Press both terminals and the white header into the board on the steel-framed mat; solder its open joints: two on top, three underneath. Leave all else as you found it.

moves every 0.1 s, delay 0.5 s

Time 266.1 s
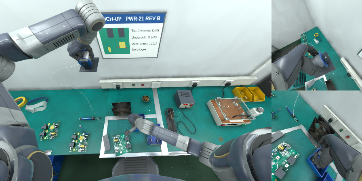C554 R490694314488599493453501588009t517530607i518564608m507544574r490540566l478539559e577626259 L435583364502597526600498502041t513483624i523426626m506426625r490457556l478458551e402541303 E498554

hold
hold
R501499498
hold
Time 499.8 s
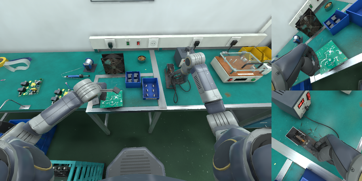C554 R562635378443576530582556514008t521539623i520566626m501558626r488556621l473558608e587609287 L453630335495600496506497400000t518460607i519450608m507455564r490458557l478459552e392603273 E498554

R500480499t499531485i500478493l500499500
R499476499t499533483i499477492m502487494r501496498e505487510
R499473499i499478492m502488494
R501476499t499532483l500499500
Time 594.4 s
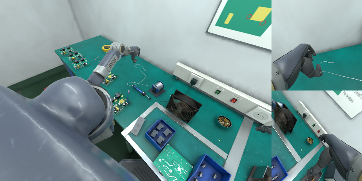C549 R608601272506599516535483592096t515478617i521616618m504616620r487617616l473611598e604555161 L503614432530593523461534414020t517478606i517428608m507457574r490460566l479461560e438598334 E546549

R500487499e501487501 L500486499e500486500
R499479499e501480501 L499478499e500480501
R499474499e500478501 L499474499e500478502
R500476499e500479501 L500476499e500479501
R500480499e501481501 L500480499e501480500
R500481499e501481501 L500480499e501480500
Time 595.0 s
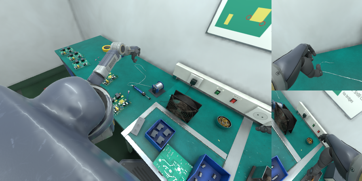C549 R608601272506599516535483592096t515478617i521616618m504616620r487617616l473611598e604555161 L503613432530593523461534414020t517478606i517428608m507457574r490460566l479461560e438598334 E546549

R499483499e501482501 L500482499e501481499
R499490498e501487500 L500489499e501486499
hold
hold
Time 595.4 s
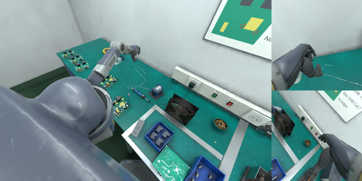C549 R608599272506599516535483592096t515478617i521616618m504616620r487617616l473611598e604555161 L503612433530593523461534414020t517478606i517428608m507457574r490460566l479461560e438598335 E546549

hold
hold
R500499499
Lt500501502i500498503m500500502
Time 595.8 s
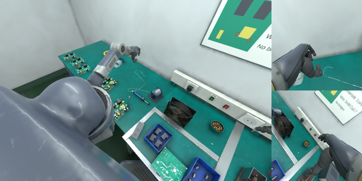C549 R608601272506599516535483592096t515478617i521616618m504616620r487617616l473611598e604555161 L503614433530593523461534414020t517478606i517428608m507457574r490460566l479461560e438598335 E546549

Lt500506509i500491511m499499514
Lt501518516i501478516m498483537
Lt501528514i505473512m499459546
Lt499526507i506481505m501447534
Li505492501m502455514
Lt497507499i503495500m501474502
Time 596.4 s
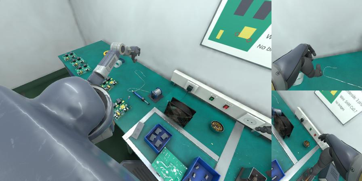C549 R608601272506599516535483592096t515478617i521616618m504616620r487617616l473611598e604555161 L503614433530593523461534414021t517478607i517428609m507457574r490460566l479461560e438598335 E546549

hold
Lt499499500i501501500m500499499
L502501496499498499500t500491502i500510501m500510500
L505503491498494499500t500486501i500511500m500511499
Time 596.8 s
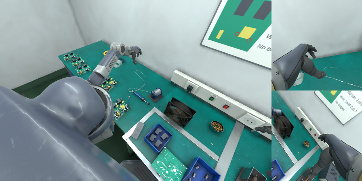C549 R608601272506599516535483592096t515478617i521616618m504616620r487617616l473611598e604555161 L503614433530593523461534414089t517509624i522398625m506411626r490460566l479461560e438598335 E546549

L510507484496490500500t500487501i500509500m500512500
L514509479494487500500t500496501i500498500m500502500
L517510477493485500500t500481500i499508501m500510500r500500498l500499498
L518511476492484500500t500495500i500502500m500503500r500500499l500499500
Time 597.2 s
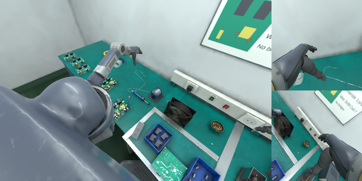C549 R608601272506599516535483592096t515478617i521616618m504616620r487617616l473611598e604555161 L503614432530593523461534414096t515511623i524398626m506396625r490460566l479461560e438598334 E546549

L518512475492484500500t501481498i500510500m500510499r500500498l500500498e515508501
L517511475493483500500t500508499i501497499m500498500r500500501l500500501e515506502
L516511476493483500500i500499499
L517511476493483500500
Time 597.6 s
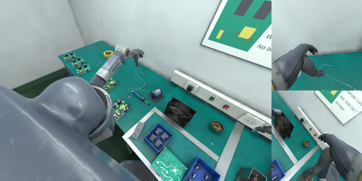C549 R608601272506599516535483592096t515478617i521616618m504616620r487617616l473611598e604555161 L507617425527594521476527407077t515498625i524406626m506407625r490460566l479461559e441603332 E546549

L518512476492484500500
L517512476492484500500
L517512476492484500500
L517512476493484500500e523499506
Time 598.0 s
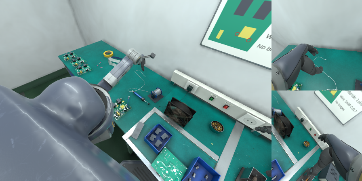C549 R608601272506599516535483592096t515478617i521616618m504616620r487617616l473611598e604555161 L515623415523596516500516401060t515488625i524412626m506413625r490460565l478461559e448606332 E546549

L517512476493483500500
L516511476492483500500
L516512476493485500500
L516513477494487500500
